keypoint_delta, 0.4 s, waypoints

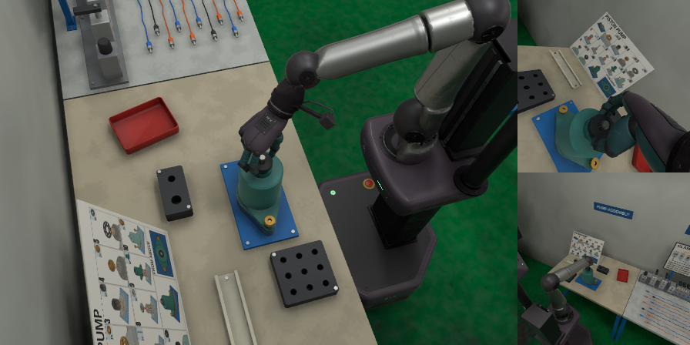R 49 966 570, 0 100 0, -74 -1 -67, 43, tips 15 17 124, 24 74 125, 7 75 125, -10 43 56, -22 41 51. Base. Camera 2022, 4 87 49, 100 -4 0

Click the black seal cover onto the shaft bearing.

R501506500488500490510501510t501522495i499489498m500491498r500500500l500500500 B500500500
